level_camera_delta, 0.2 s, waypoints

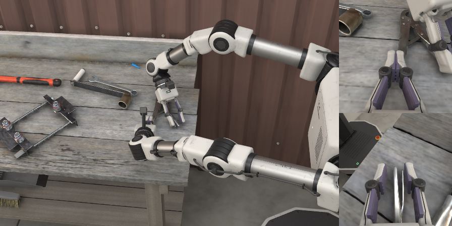R -4 1346 1312, 33 58 -74, -91 -2 -41, 28. L -107 1338 1307, 8 36 93, 100 0 -9, 0. Camera 2148, -2 71 71, 100 2 0

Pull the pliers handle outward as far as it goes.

R497491501500500500500 L500499499498500500500
